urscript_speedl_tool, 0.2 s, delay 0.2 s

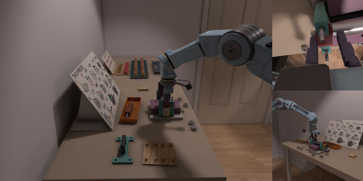R 131 433 829, 0 100 -1, 1 1 100, 33. Base. Camera 529, -1 41 91, 100 3 0

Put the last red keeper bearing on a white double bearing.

speedl(in_tool([0.002, -0.012, -0.051, 0.00, 0.00, 0.00]), a=5)
rq_move(138)
set_base([0.000, 0.000, 0.00])
